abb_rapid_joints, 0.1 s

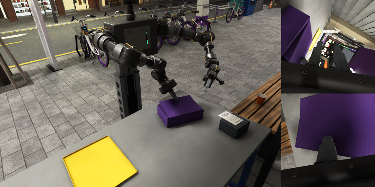R joints 86 1 -116 106 -52 -46 12, 500 44 116, 52 30 -80, 1 -94 -34, 0. L joints 67 54 -108 90 17 24 -6, 598 218 177, 45 -87 -20, 31 -6 95, 26. Torso joints 787. Base. Camera 1250 -659 747, -75 43 -50, 53 84 -7
T_ROB_R: MoveAbsJ [86.3,1.4,-115.7,106.5,-52.4,-45.6,11.9], vmax, fine, tool0;
T_ROB_R: g_MoveTo 0.0;
T_ROB_L: MoveAbsJ [67.3,53.8,-108.3,89.8,17.5,24.2,-6.2], vmax, fine, tool0;
T_ROB_L: g_MoveTo 25.8;
Set_torso [786.8];
Set_base [0.0,0.0,0.0];

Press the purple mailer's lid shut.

T_ROB_R: MoveAbsJ [84.2,1.5,-116.9,105.1,-50.0,-46.9,9.5], vmax, fine, tool0;
T_ROB_L: MoveAbsJ [69.6,54.8,-105.7,96.4,14.6,3.0,-4.2], vmax, fine, tool0;
Set_base [-0.1,0.0,0.0];
